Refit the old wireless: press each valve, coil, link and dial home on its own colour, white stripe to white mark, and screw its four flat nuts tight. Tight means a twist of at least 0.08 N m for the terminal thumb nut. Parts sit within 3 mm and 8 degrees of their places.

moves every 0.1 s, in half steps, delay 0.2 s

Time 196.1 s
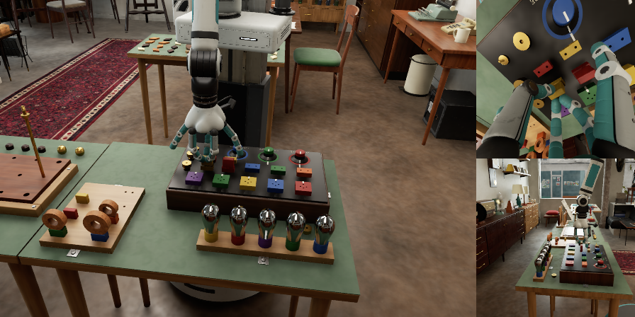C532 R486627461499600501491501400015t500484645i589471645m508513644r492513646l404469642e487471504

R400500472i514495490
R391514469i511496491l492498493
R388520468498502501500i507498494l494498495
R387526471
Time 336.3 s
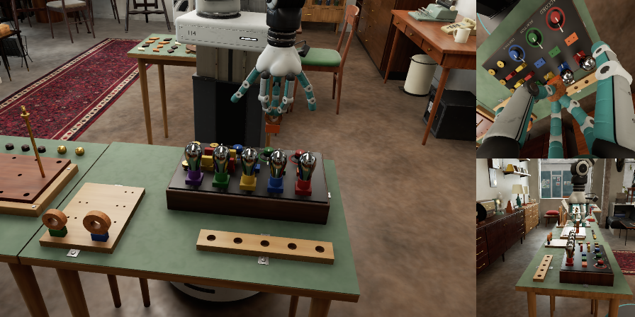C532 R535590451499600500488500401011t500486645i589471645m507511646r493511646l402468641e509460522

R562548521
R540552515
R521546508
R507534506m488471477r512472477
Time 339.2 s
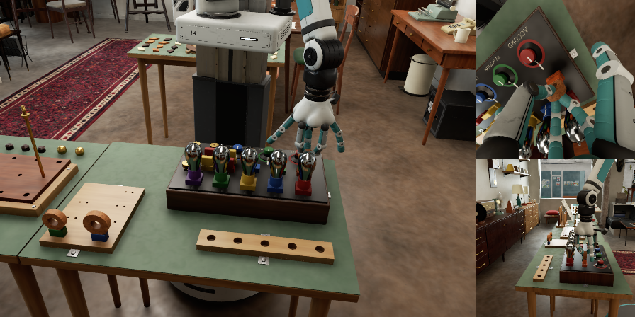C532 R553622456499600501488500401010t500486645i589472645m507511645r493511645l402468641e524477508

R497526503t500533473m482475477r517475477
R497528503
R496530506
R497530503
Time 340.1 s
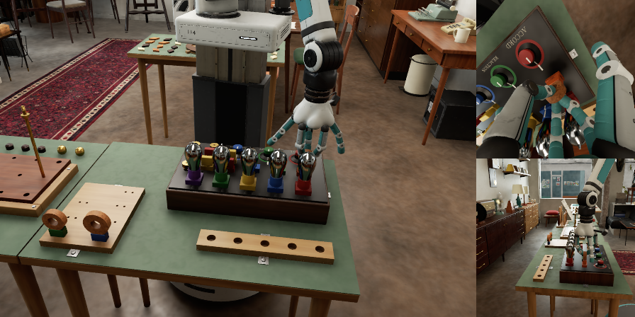C532 R554623456499600500488500401010t500486644i589472645m506511645r494511645l402468641e525477508

R497498503
R497496503
R496494502
hold
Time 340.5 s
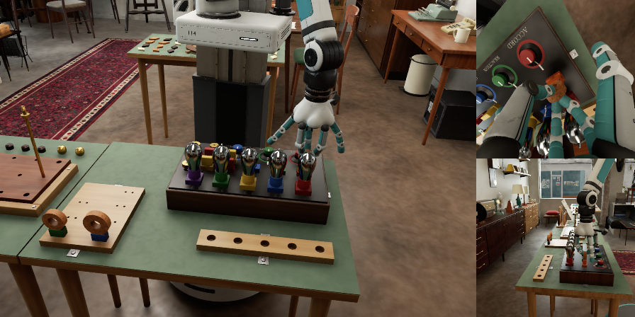C532 R553622456499600501488501401010t500486645i589472645m506511645r494511645l402468641e524477508

hold
R499496503500502500500t500518489m491486490r509486490l499500499
Rt500500499m500499500r500499500l499500500
Rt500499500m500501500r500501500
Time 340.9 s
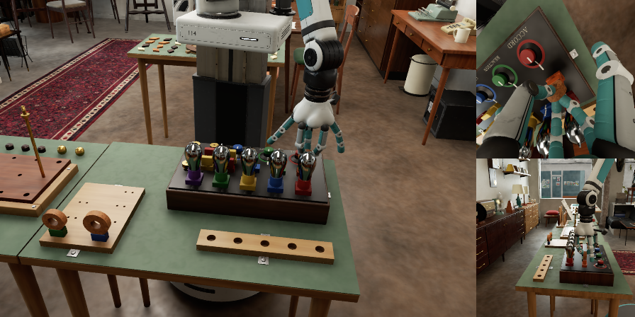C532 R553622456499600501487501401011t500486645i589472645m506511645r494511645l402468641e524477508

R498492501
R496478502t500500499m500500499r500500499
R494460501t500500499i502499499m500501499r499500499
R481442495t500496499i503499499m503504499r497504499
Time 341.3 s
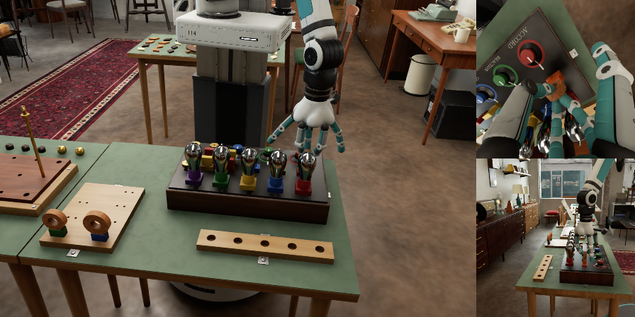C532 R553620456499600501487501401015t500483646i589472645m507513646r493513646l402468641e524475509

R462434488t500491501i513496493m506508501r493508501l492497494
R438440477i516495491m507507501l490497492
R417454469i515495490l488496491
R400472461t500498501i512496491r497503501l492497493
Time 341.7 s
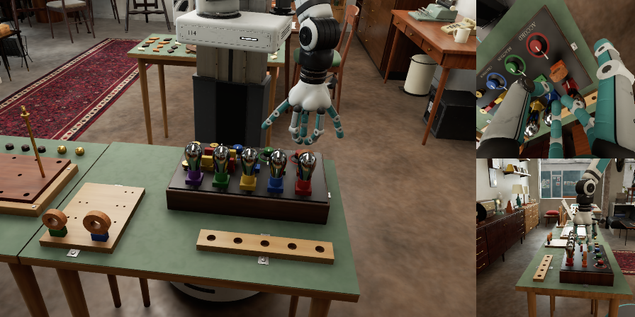C532 R545608453499600501487500401029t500476645i599468640m512518646r488518646l397466637e516468513

R392486458500498500500i505498495r498501500l494498495
R389496455
R387500456i504498496
R388502457
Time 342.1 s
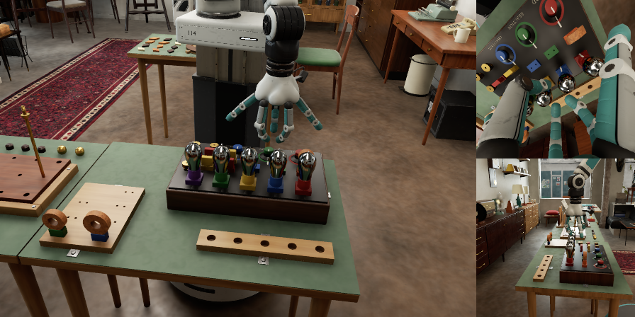C532 R523604444499600501488501401035t500474646i609465633m515520646r485521646l388463630e505467511

R388502457i503499497
R387504456
R387504456
R389504455498500501500
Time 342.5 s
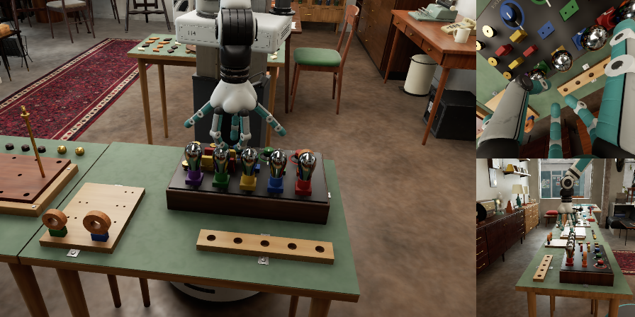C532 R498605434500600501488501401035t500474646i612464630m515521646r485521646l387463629e494470505

R388502457
R388502457
R387504456
R389506455
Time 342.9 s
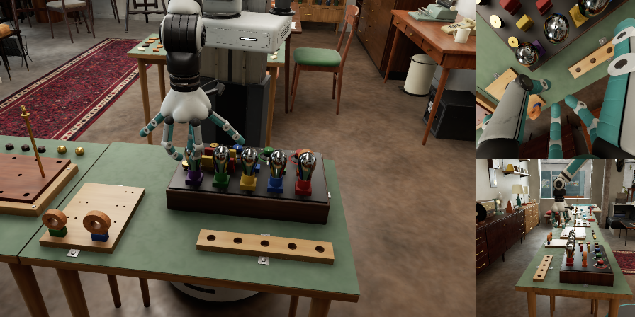C532 R474606424500600501488501401035t500474646i612463629m515521646r485521646l387463629e483476500

R389506457497500499500
R390514459
R393524460
R403538464
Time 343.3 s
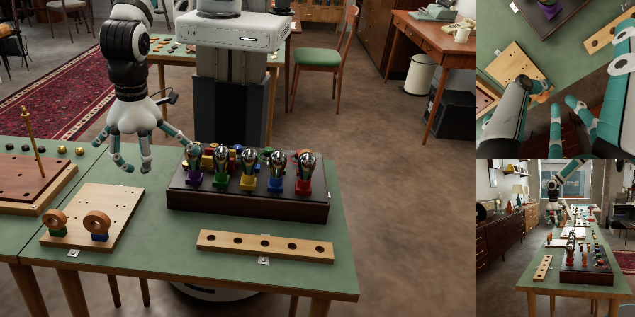C532 R450608414501600500488500401035t500474646i612463629m515521646r485521646l387463629e471487495

R419552470
R443566479
R466574487
R485572496
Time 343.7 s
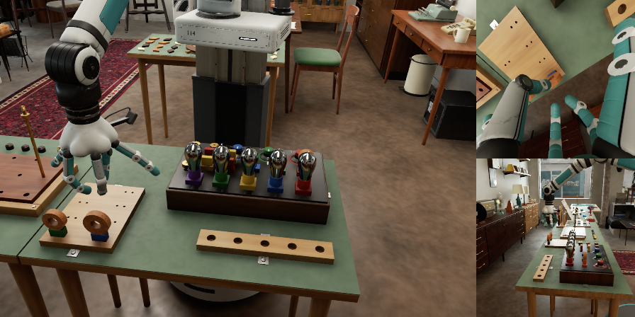C532 R432620407501600500488500401035t500474646i612463629m515521646r485521646l387463629e462504489

R496564500
R501548502
R502534504
R501516502
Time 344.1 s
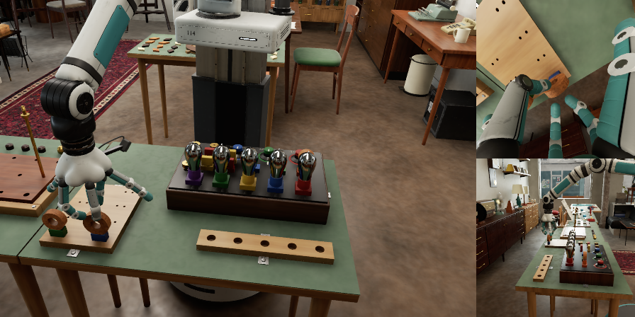C532 R430634406500600500488500401035t500474646i612463629m515521646r485521646l387463629e460515486

hold
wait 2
Rt500503500m498498500r502498500
R500498504t500505500m498496500r503496500
hold
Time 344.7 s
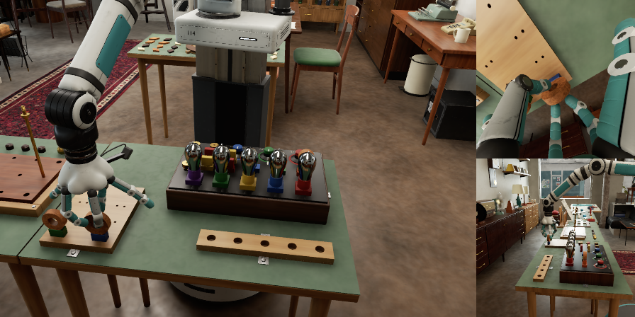C532 R430636406500600500488500401035t500475646i612463629m515520646r485521646l387463629e460517486

Rt500505500m497496500r503496500
Rt500505500m497496500r503496500
Rt500505500r503496500
Rt500505500m497496500r503496500
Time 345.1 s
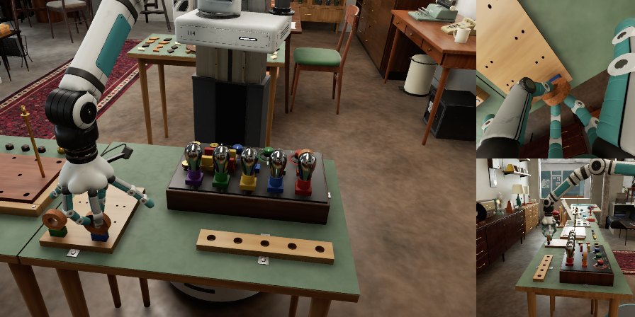C532 R430636406500600500488500401023t500481647i612463629m512516647r488516647l387463629e460516486

Rt500505500m497496500r503496500
Rt500500499m497496500r502498500
R501494502t500513492i499500502m493490493r507490493l501501501
R501480502t500526481i497501503m486481484r514480484l504501503
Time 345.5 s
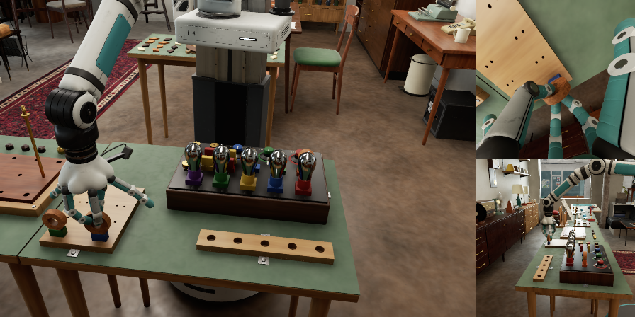C532 R430636406500600500488500401017t500484647i612463629m510514648r490514648l387463629e460516486

R499458503t500535471i494502505m482475475r518474475l507502506
R499430503i494502505m484475477r516475477l506502505
R500408504i494502505r516475478l506502505
R499390503t500533473i494502505l506502505
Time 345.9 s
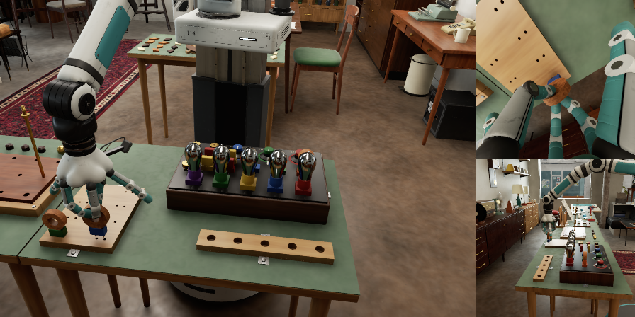C532 R430628406500600500488500401011t500487645i608465633m507512645r493512645l393465634e460510487

R501382502i494502504r515475478l506502504
R508388508i494502504l506502504
R517402514i494502504l505502503
R535420526i493502504m486474478l506502504
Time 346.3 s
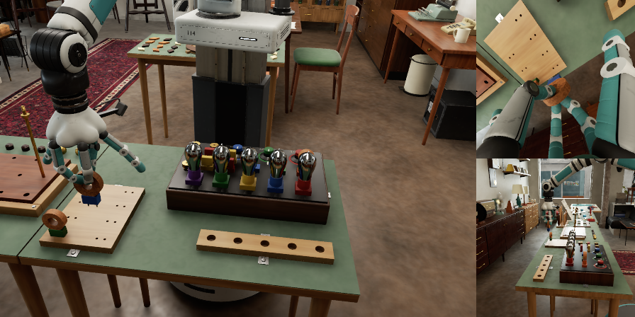C532 R431604406500600499488499401011t500487645i601467638m507512645r493512645l400467640e463495492

R555436537
R576452550i493502504r514474478l505502503
R591464558
R598478564i495502503l501500500
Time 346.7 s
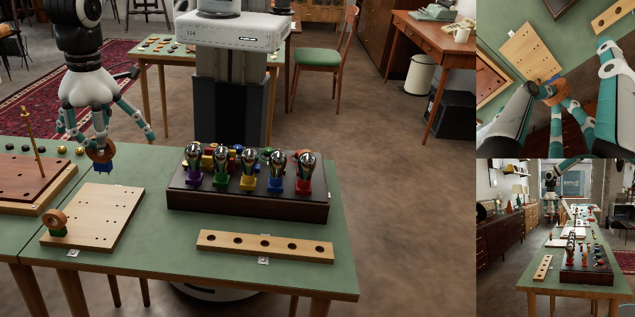C532 R442590413500600499488499401011t500487645i594469642m507512645r493512645l405469643e470479500

R601488565m487474478l501500500
R601496567r513474479l502500500
R601498567l503501501
R601498567
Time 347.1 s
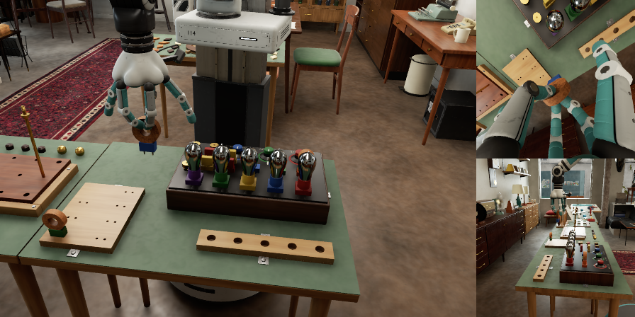C532 R465587427500600499488499401011t500487645i590471645m507512645r493512645l408470644e480466510

R601496567
R601496567
R601498567
R601506565m488473478r512473479l501501501
